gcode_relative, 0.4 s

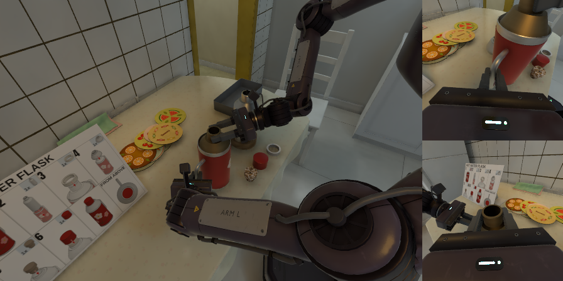R 527 -73 238, 92 31 -25, 32 -95 0, 43. L 569 16 127, 13 -87 -47, -99 -14 0, 11. Base. Camera 415 413 689, 17 -70 -70, -98 -20 -4

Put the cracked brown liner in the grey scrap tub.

T1 G91 G1 X0.6 Y0.5 Z43.1 A-0.2 B0.1 C0.0 S32.7
T2 G91 G1 X0.0 Y0.0 Z0.0 A0.0 B0.0 C0.0 S0.0
